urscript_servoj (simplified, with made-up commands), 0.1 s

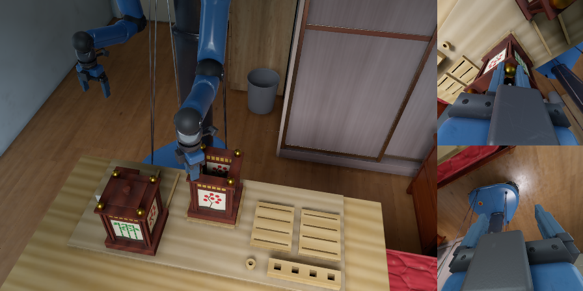R joints 2 -19 128 0 -109 -3, 310 -226 973, 1 0 -100, 0 -100 0, 94. L joints 14 25 83 0 -108 -51, 563 335 1005, 0 0 -100, -60 -80 0, 24. Torso joints 816. Base. Camera 1236 724 1940, -63 -28 -72, -40 92 0
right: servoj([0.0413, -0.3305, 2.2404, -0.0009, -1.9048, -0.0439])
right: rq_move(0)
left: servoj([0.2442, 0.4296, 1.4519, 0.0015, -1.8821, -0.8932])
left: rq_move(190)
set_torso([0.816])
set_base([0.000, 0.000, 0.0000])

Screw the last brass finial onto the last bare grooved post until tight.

right: servoj([0.0388, -0.3274, 2.2386, -0.0015, -1.9070, -0.0416])
left: servoj([0.2438, 0.4288, 1.4400, 0.0012, -1.8703, -1.3990])
left: rq_move(255)
set_base([0.000, 0.000, -0.0002])
